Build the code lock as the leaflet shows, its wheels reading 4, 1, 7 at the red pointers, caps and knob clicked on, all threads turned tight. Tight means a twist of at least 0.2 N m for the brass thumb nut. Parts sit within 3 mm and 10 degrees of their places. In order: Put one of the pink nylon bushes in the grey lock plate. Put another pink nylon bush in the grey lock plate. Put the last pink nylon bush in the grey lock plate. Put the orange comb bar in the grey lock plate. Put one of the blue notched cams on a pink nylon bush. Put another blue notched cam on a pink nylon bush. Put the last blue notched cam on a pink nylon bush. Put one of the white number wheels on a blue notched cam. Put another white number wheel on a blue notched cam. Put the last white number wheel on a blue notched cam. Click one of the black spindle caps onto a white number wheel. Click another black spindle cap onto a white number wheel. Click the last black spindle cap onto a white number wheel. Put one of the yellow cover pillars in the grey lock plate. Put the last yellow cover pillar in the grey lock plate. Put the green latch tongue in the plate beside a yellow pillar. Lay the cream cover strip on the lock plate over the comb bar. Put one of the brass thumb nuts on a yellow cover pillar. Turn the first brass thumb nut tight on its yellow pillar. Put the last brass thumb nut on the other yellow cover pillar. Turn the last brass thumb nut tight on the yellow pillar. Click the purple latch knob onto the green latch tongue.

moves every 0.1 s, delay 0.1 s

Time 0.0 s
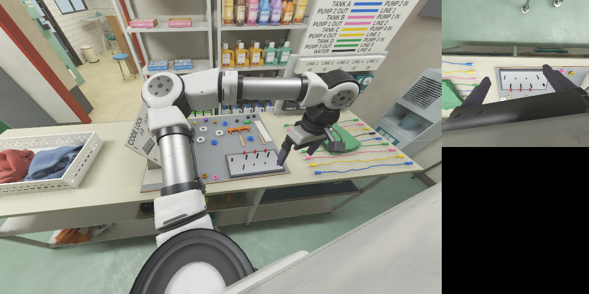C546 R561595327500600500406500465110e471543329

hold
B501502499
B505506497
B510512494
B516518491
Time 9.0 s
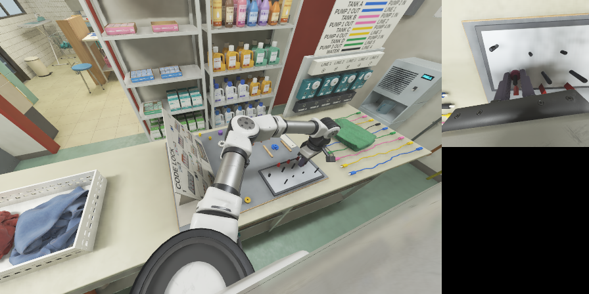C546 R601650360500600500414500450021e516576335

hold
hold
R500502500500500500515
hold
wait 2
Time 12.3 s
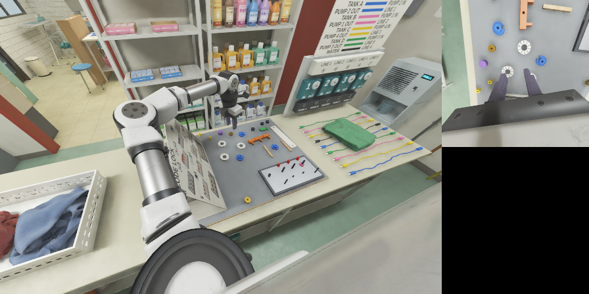C546 R511618398513599505566495425036e450557325

R455491519497475497500
R455491519497475497500
R455491519497475497500
R456492518497476497500
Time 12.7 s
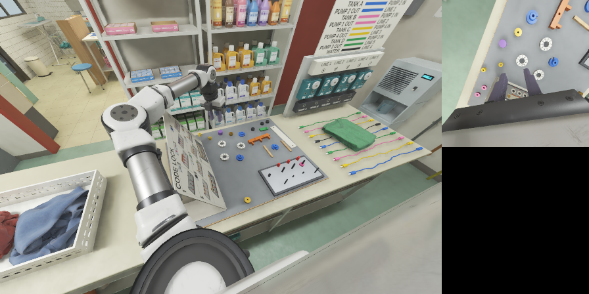C546 R492614406516599505588488454036e445556322

R462492516498478497500
R477495510499486498500
R491498504
hold
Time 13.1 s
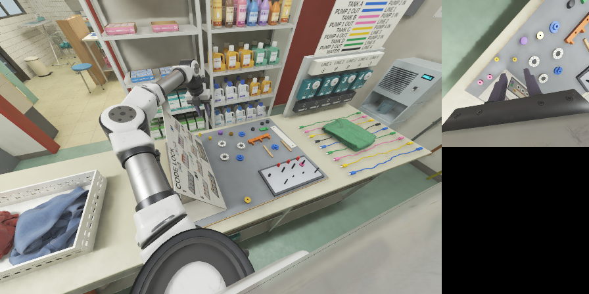C546 R479611412518598507596483479036e444557321

hold
hold
hold
R493494508501493500500
R484488517501485499500
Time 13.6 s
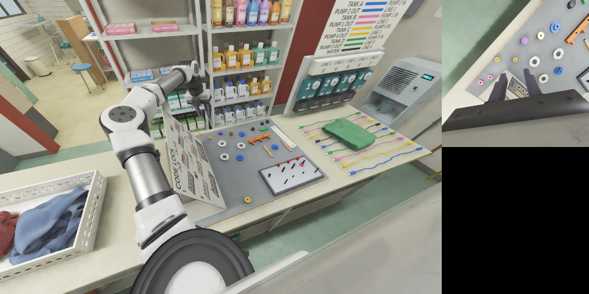C546 R479611412518598507597484480036e444557321

R477484522502478499500
R473486523503475498500
R469491521502474497500
R467499518501474496500
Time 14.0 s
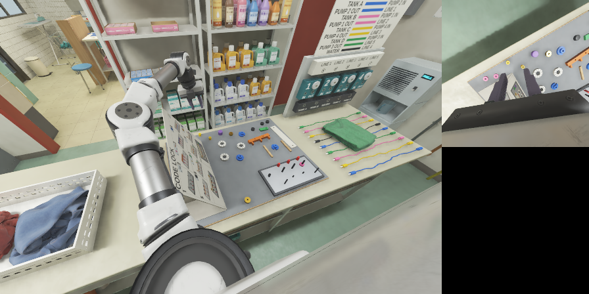C546 R469605421517597516598481511036e447556323

R465508513500474495500
R463515509499474494500
R462519503498474492500
R463522497497475491500
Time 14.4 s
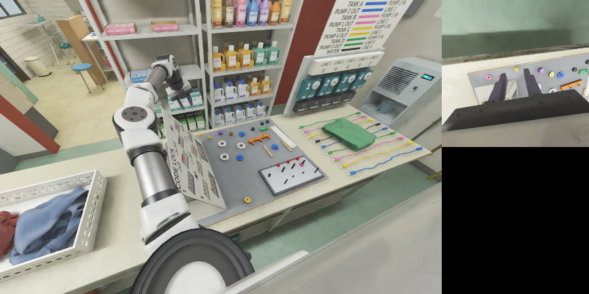C546 R454609427518596521584474547036e448559325

R464524489495476490500
R466526483494476489500
R470528478492476489500
R474529475490477489500
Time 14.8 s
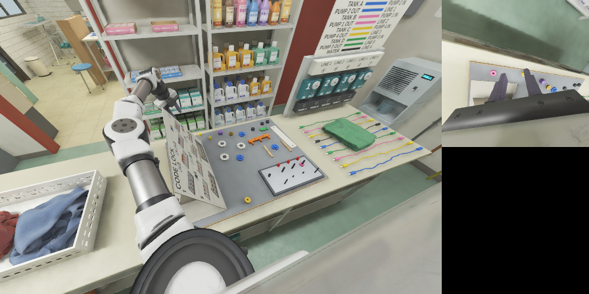C546 R439620421525595521557468575036e441566321

R483530475488477489500
R492532477486478491500
R506533480484478493500
R516532482482479496500
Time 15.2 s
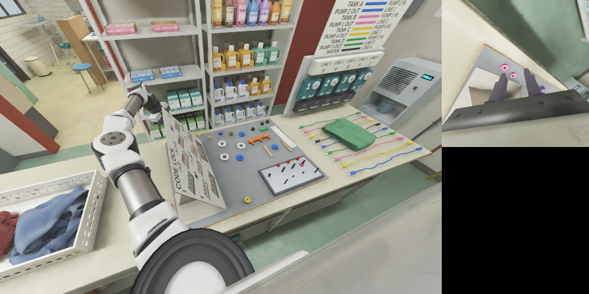C546 R433633412533594513525478594036e433572316

R519528486484482498500
R517522490487487499500
R510512494493493499500
R504504498
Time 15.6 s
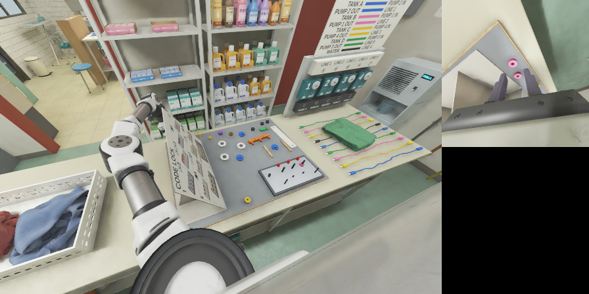C546 R440644406534594500501499600036e434576317

hold
hold
R500510499499500500500
R500520499
